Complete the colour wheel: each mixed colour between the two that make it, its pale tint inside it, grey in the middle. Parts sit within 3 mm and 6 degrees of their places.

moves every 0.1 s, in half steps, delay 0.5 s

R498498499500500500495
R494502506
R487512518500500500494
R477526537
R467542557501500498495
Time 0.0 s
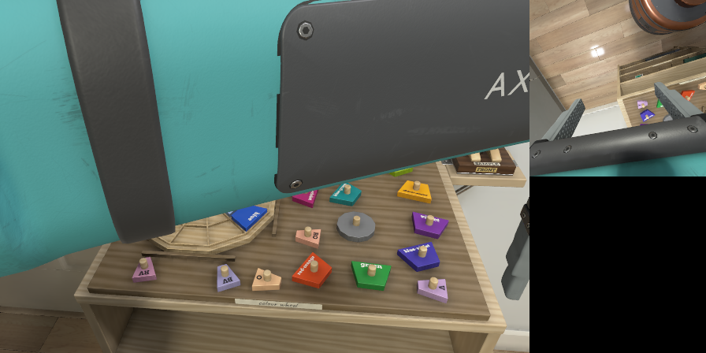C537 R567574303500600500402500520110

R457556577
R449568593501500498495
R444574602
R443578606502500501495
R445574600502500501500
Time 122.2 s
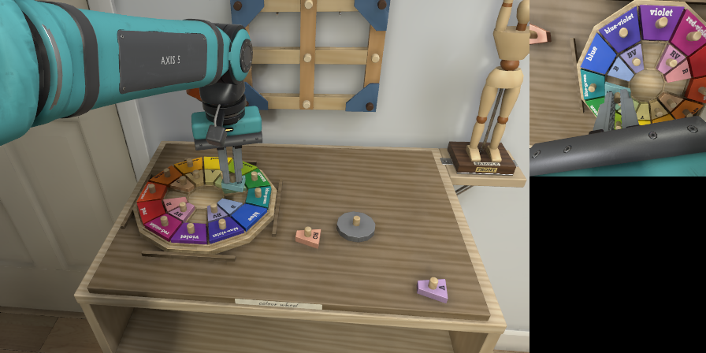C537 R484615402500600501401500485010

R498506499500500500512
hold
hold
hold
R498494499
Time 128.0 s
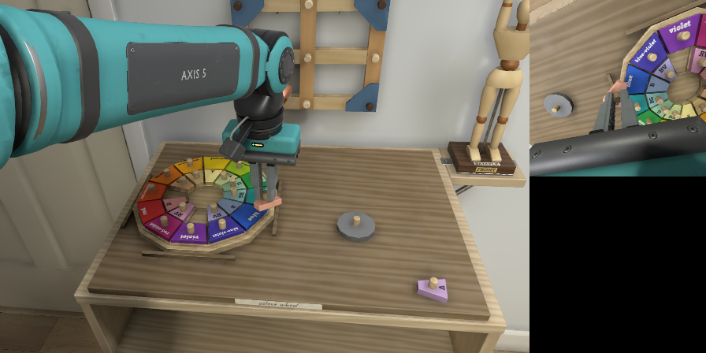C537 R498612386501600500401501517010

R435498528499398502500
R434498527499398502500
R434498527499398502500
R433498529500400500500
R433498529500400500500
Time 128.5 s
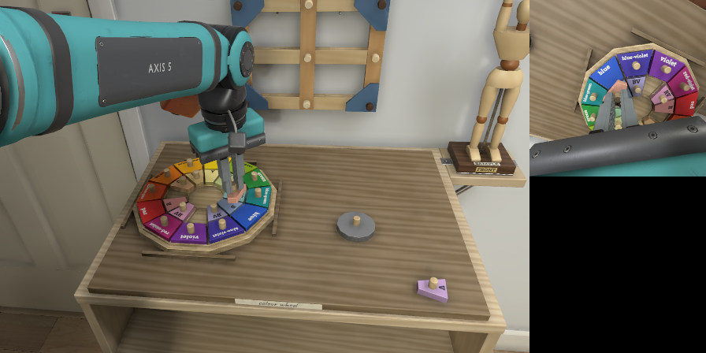C537 R484612393501600500416501445010

R435500528500400500500
R440504524499408502500
R449510522499420502500
R462512516500440500500
R472510511500456500500
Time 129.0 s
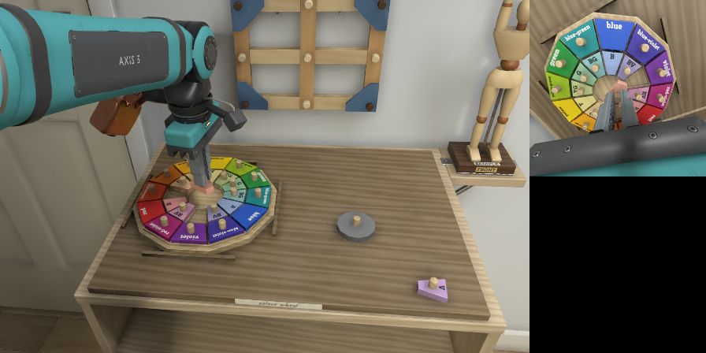C537 R470612399500600500476500403010

R483504504500476500500
hold
R497498501
hold
hold
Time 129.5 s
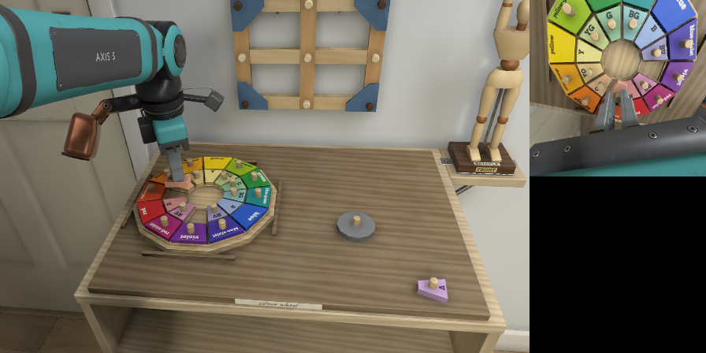C537 R458614404500600500538500408010

hold
R499510497
R499524497
R499534497
R499534497500498500500
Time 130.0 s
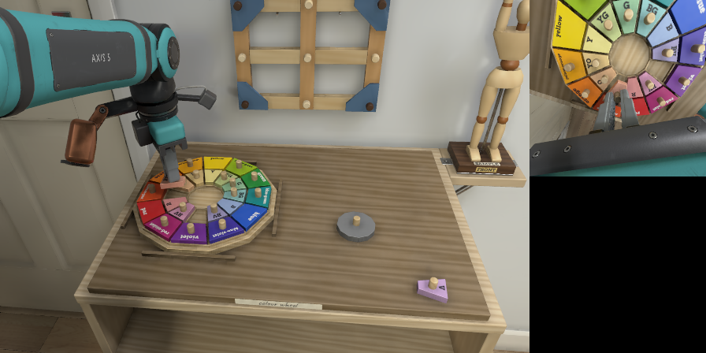C537 R456615405500600500548500412010

R499528497
R499520497
R501512498
R501506498500500500512
hold
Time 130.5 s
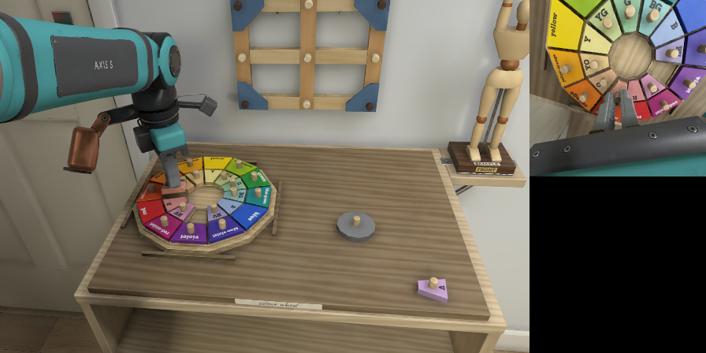C537 R456619405500600500548500412010

hold
hold
R498496499
R498484499
R501470498500502500508
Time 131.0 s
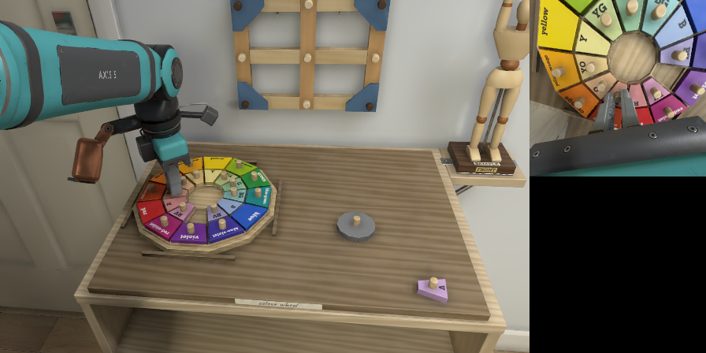C537 R456623405500600500549500413021

R512460491500506500500
R527458484500514500500
R548464471500526500500
R572472460500538500500
R599482444500552500500
R621492434501562498500
R633496427501568498500
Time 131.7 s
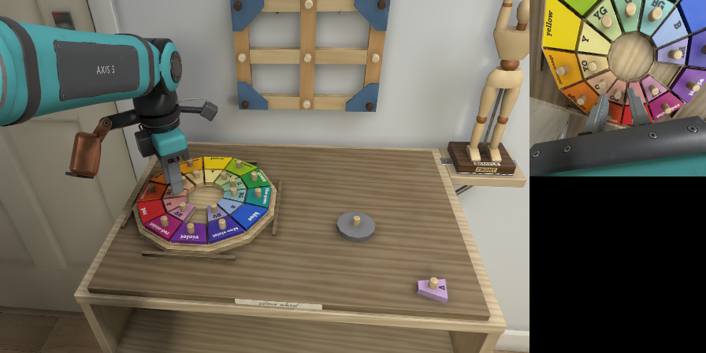C537 R456619405500600500548500412030

R636498425501572498500
R637498423500572500500
R639498424500572500500
R639498424501572498500
R639498424499572497500
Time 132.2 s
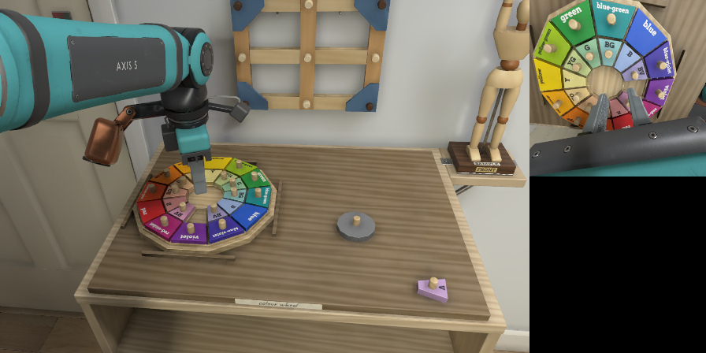C537 R472614396500600500521500402030

R637498423499572497500
R639496424498572499500
R639496424499572497500
R639498424499572497500
R637502423499572497500
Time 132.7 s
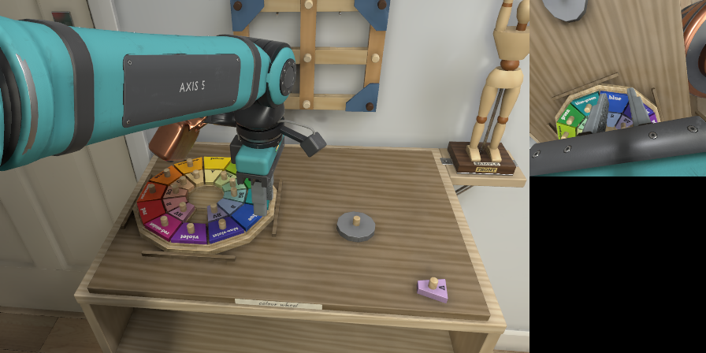C537 R501614381499600500469500405030

R636504425498572499500
R626510430498566499500
R611518439499558497500
R583520453499544497500
R558518468499530497500
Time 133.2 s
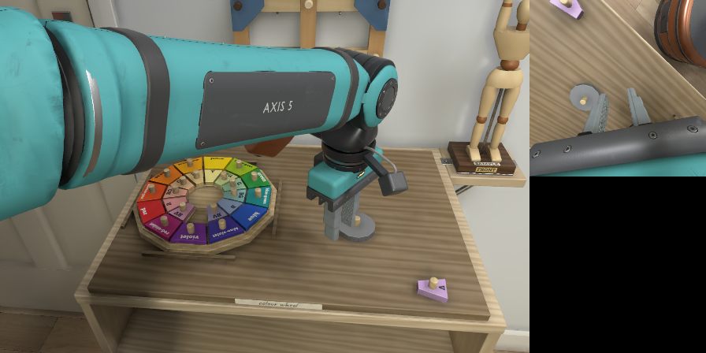C537 R530614365499600500425500433030

R532512482499516497500
hold
R502500497
R499498497500500500500
hold
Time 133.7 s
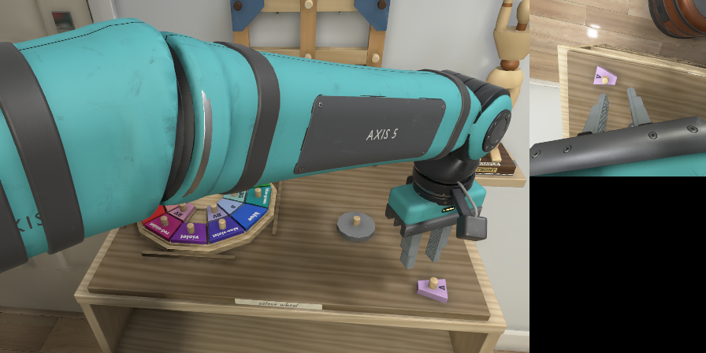C537 R556617351499600500404500474030

hold
R497510501
R497522501
R497530501
R498532499
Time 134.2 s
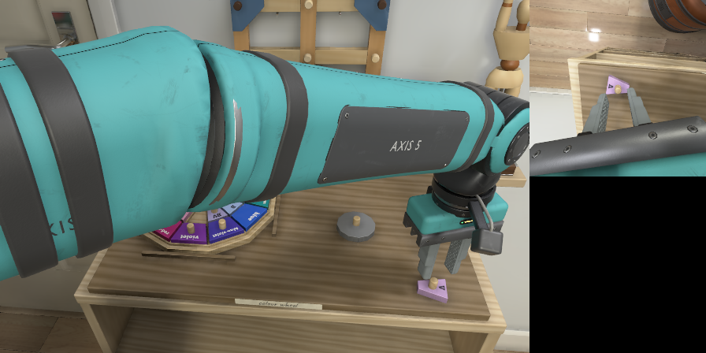C537 R560619349500600500402500481030

R497524498
R498518499
R498510499
R498504499500500500470
hold
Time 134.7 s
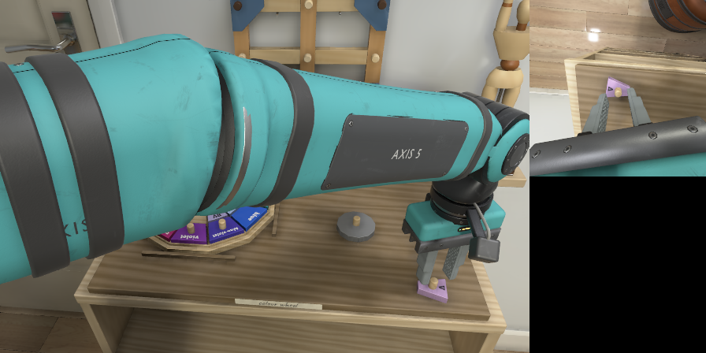C537 R560623349500600500402500481030

hold
hold
R498494499
R498474499
R496452500500502500500
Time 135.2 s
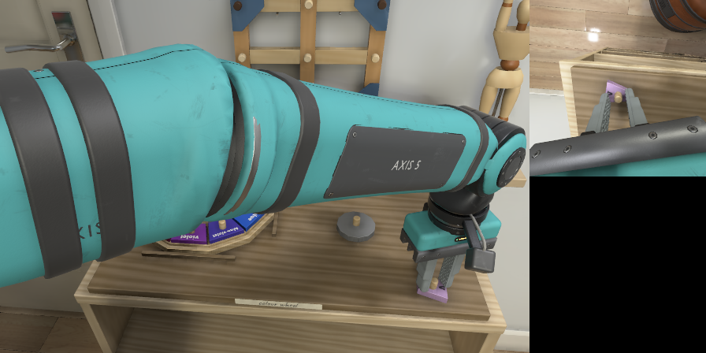C537 R560626349500600500402500481014

R483434504501506498500
R469430512501514498500
R443440523500526500500
R417456535500538500500
R385474549500552500500
R362486560500562500500
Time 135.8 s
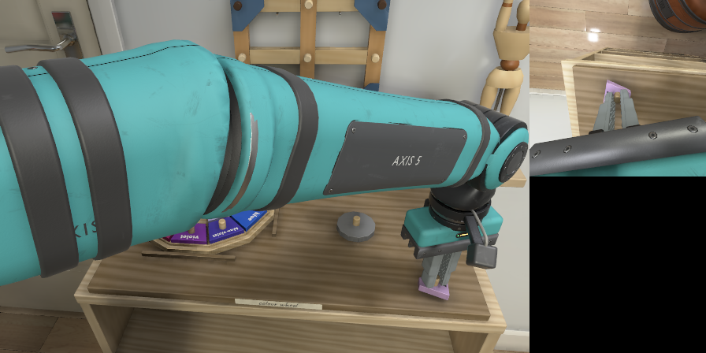C537 R560623349500600500402500481010

R347494565502568501500
R343496567502570501500
R341498566502572501500
R340498568502572501500
R340498568502572501500
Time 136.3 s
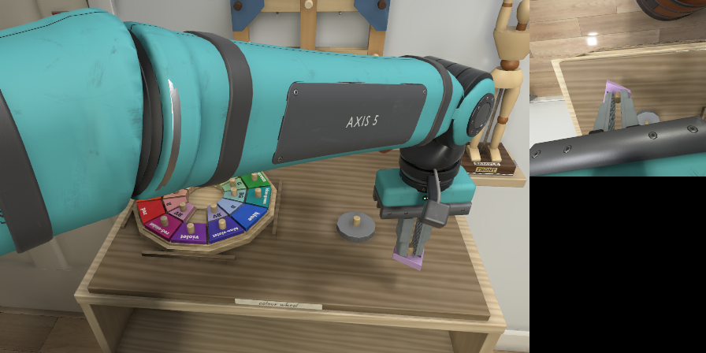C537 R547613355501600500400501501010

R340498568502572501500
R340500568502572501500
R343502567502570501500
R355506563502566501500
R374510556502558501500
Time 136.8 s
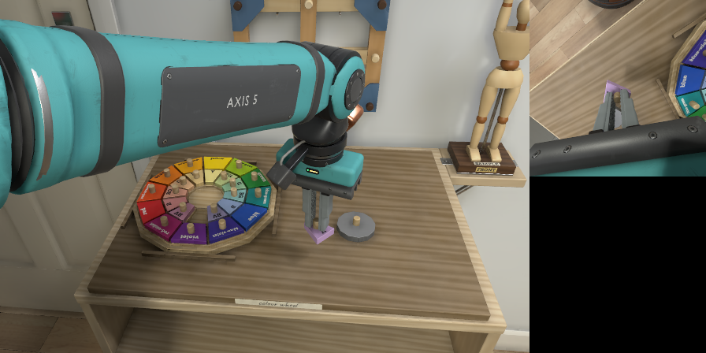C537 R515612369501600499413501550010

R404510541502544501500
R433508529501530503500
R462504516501516503500
hold
R494500501500502500500
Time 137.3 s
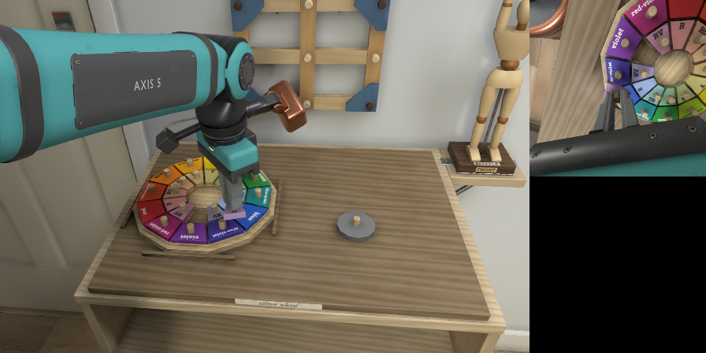C537 R483613383501600500449501586010

hold
hold
hold
R499512497
R499524497500502500500
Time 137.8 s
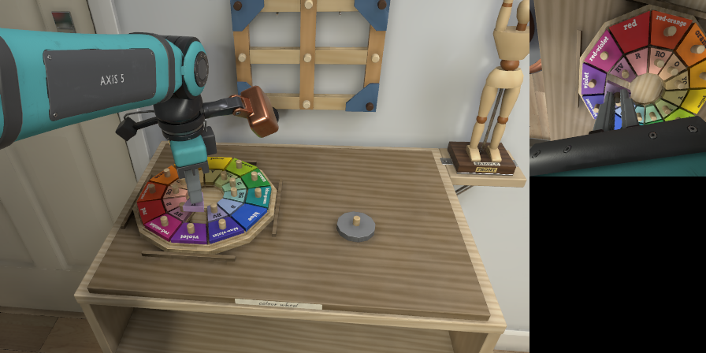C537 R469615390500600500470500595010

R499534497
R499534497
R499528497
R499520497
R501510498
R501506498500500500511
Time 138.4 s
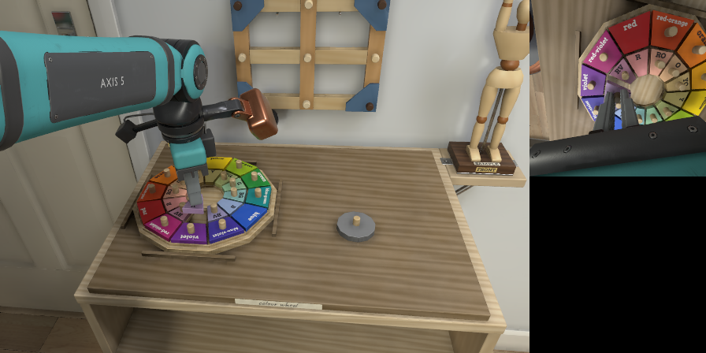C537 R468616390500600500470500595010

hold
hold
R498498499
R498496499
R498484499
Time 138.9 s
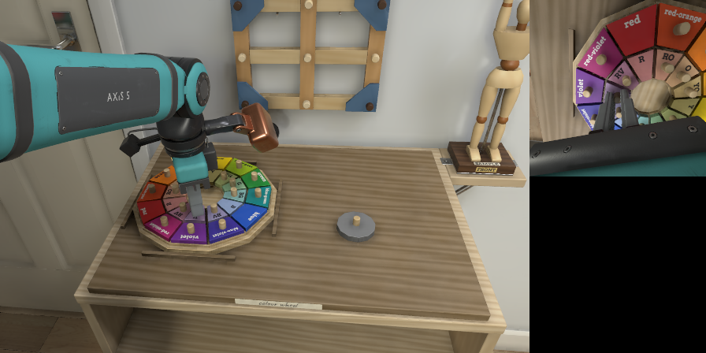C537 R469622390500600500471500596010

R501470498500500500508
R514460497
R531458496
R559464492
R587472493
R620482490
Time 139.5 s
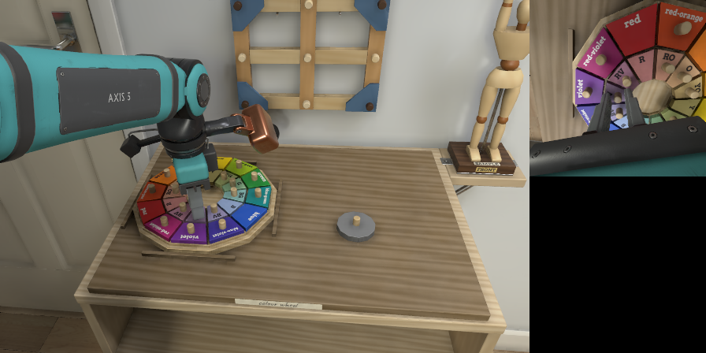C537 R469622390500600500471500596021

R645492486
R660496484
R668498484501500498500
R668502484
R666504483
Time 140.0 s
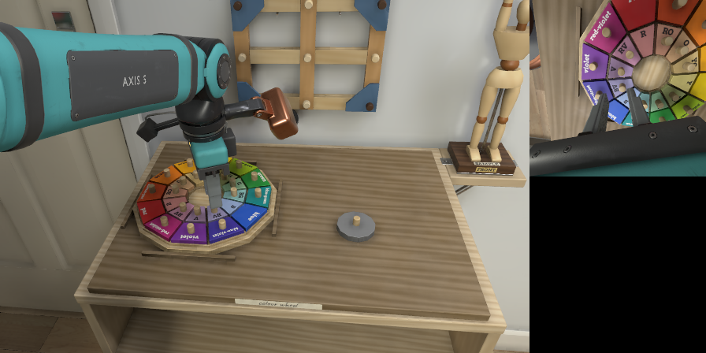C537 R479615389500600500471500596029

R653512485
R635518487
R602520491
R571518492
R538510495
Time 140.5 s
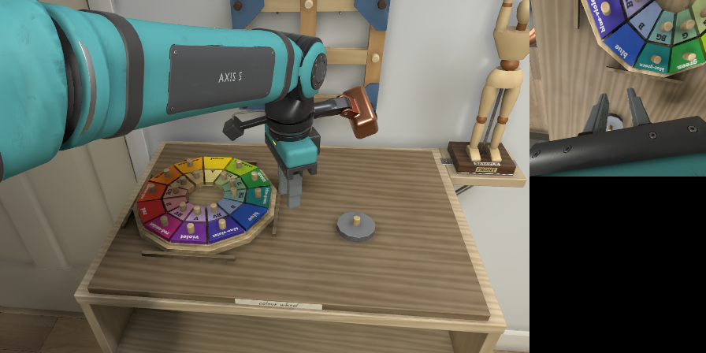C537 R513614386499600500471500596029

hold
hold
hold
hold
hold
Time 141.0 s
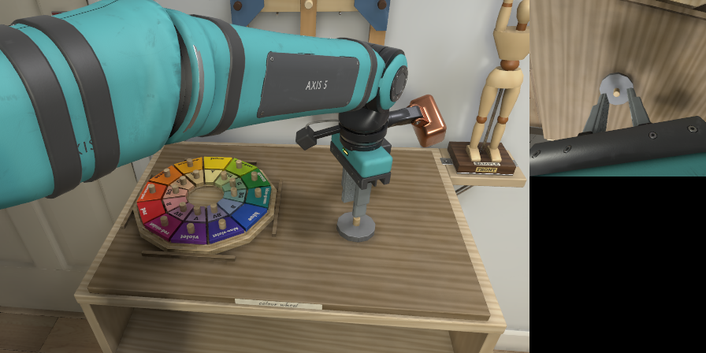C537 R537618384500600500471500596029

R497510498
R497522498
R497532498
R498532499
R498524499
R498518499
R498510499
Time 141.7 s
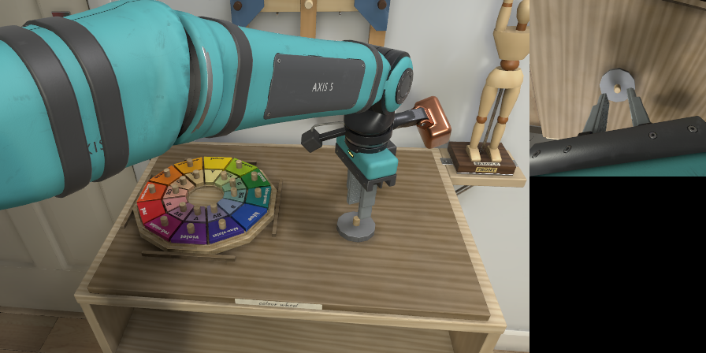C537 R538619384500600500471500596029

R498506499500500500470
hold
hold
hold
R498494499
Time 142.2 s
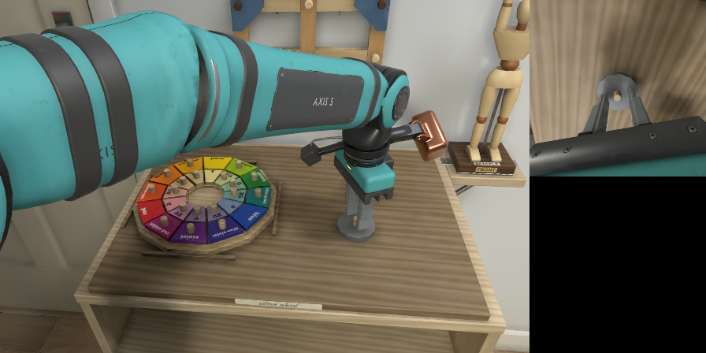C537 R538625384500600500471500596029

R498474499
R496452500
R485434502
R468430506500498500500
R441440515500496500500
R413454523500492500500
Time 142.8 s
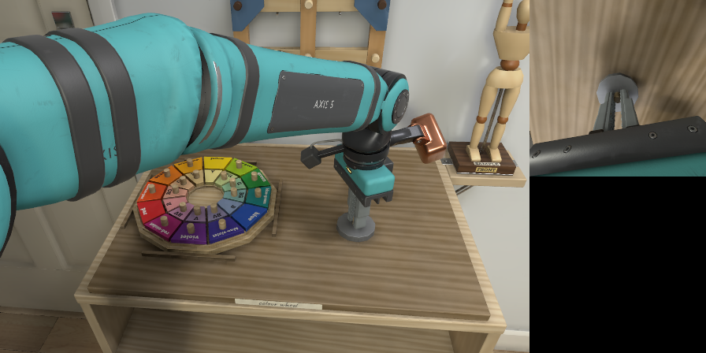C537 R538626384500600500471500596010

R380474534500490500500
R355486540500488500500
R340494544502488501500
R335498546502488501500
R335500546502488501500
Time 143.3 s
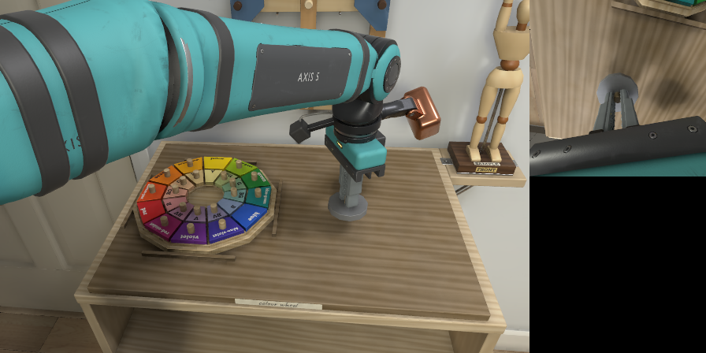C537 R532614385500600500469500595010

R335502546501488503500
R349504543501488503500
R366508537501490503500
R399510527502492501500
R429510519
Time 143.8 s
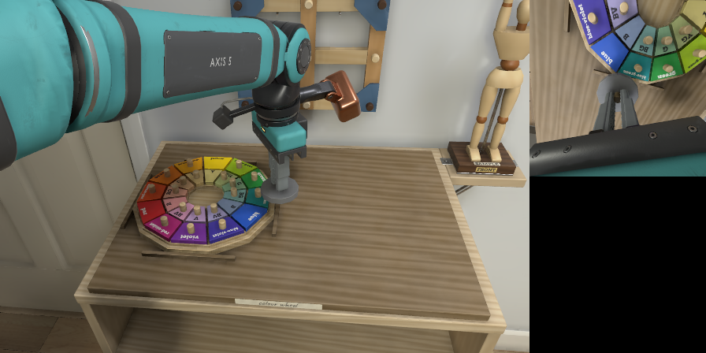C537 R502612394501600500461500592010

R460506511500496500500
hold
hold
hold
hold
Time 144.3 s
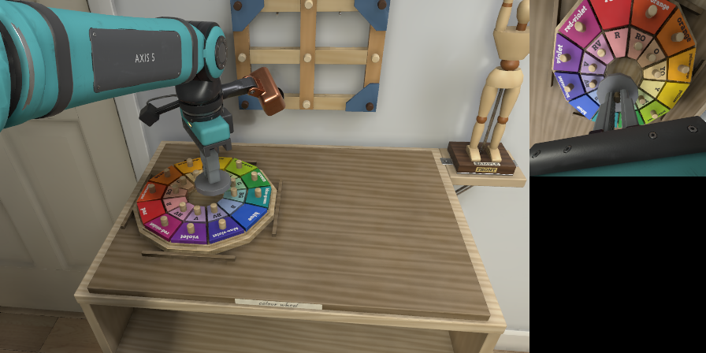C537 R474614402501600500455500589010

R501512498
R500526500
R498534499
R498534499
R499526497
R499520497502502501500
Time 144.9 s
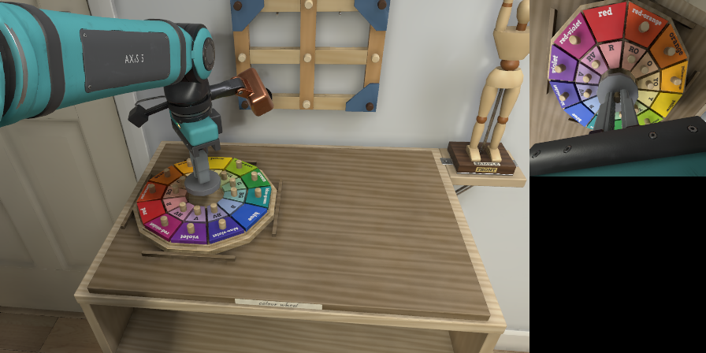C537 R470615403501600500453500588010

R501510498
R499506497500500500511
R498504499
hold
hold
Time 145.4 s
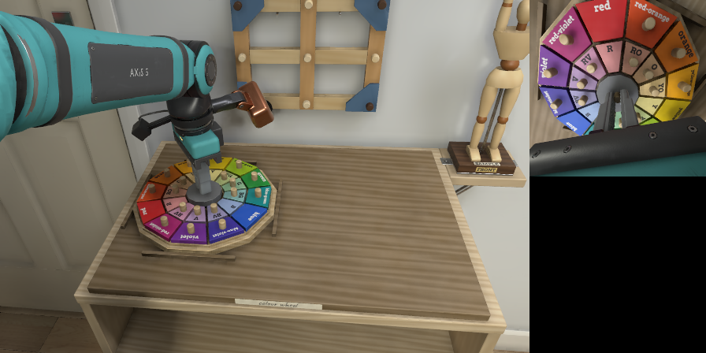C537 R470621404501600500453500588010

R501494498
R501478498
R499456497500500500509
R496432491
R494416482
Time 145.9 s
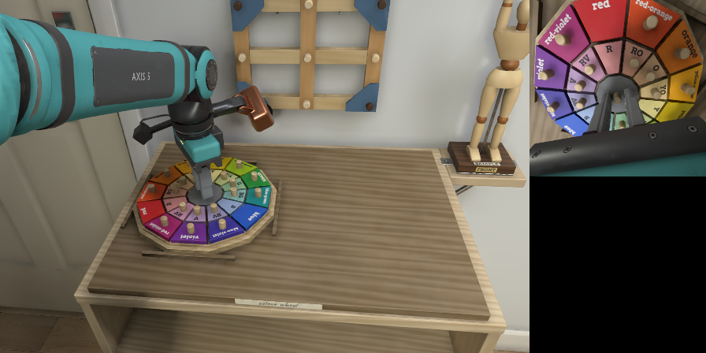C537 R470623404500600500454500589021

R492400467
R490388456502500501516
R487382442
R484384436500500500517
R483394433
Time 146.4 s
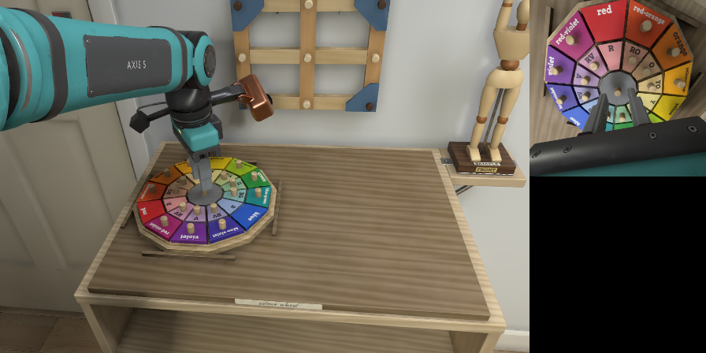C537 R470616403500600500454500589030

R484408438500500500516
R487428449
R491448461
R496470476
hold
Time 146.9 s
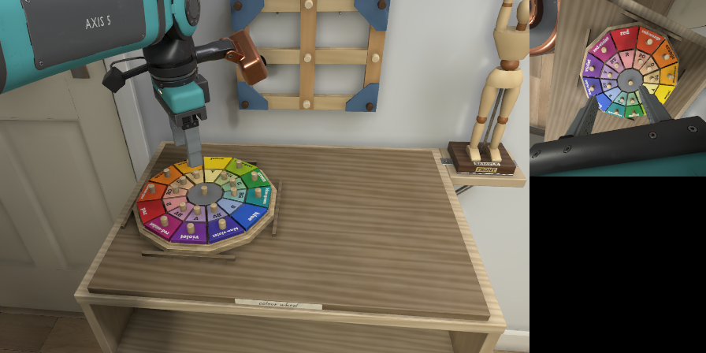C537 R468593393500600500454500589063

hold
hold
hold
hold
hold
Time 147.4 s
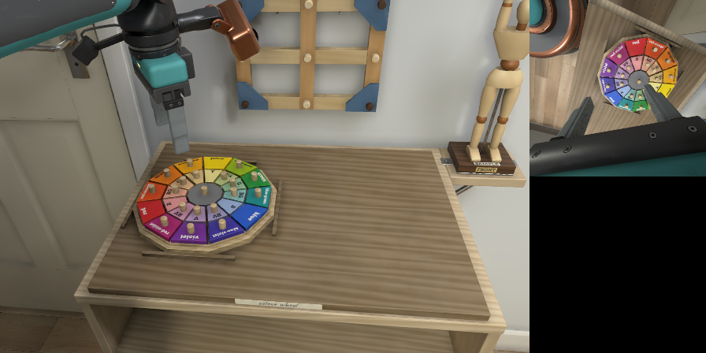C537 R465580384500600501454499589079

hold
hold
hold
hold
hold
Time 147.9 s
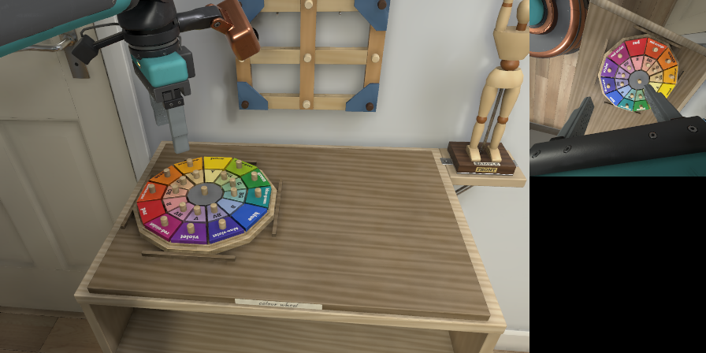C537 R466580384500600500454500589079

hold
hold
hold
hold
hold
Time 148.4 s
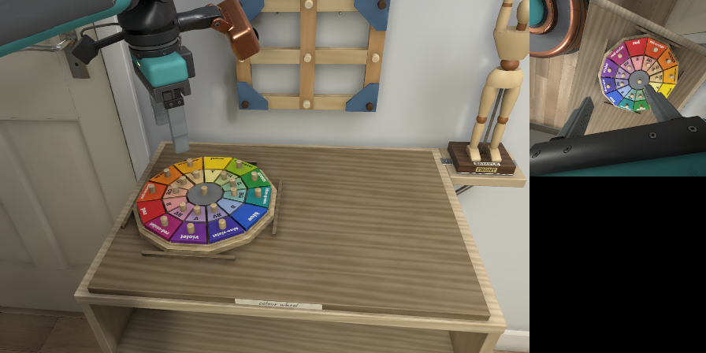C537 R466580384500600500454500589079

done
